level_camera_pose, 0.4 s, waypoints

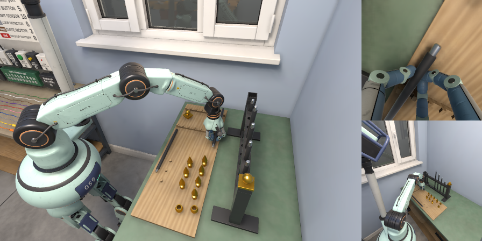R 131 754 693, 7 100 -2, -95 7 31, 8, tips 0 -19 146, 2 5 145, -8 6 143. Base. Camera 787, -3 67 74, 100 5 0
R533688423507600498405507531008t500500500i500500500m500500500 B500500500

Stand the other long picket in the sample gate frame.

R533685424512599488406515530006t500522488i480484483m517489488
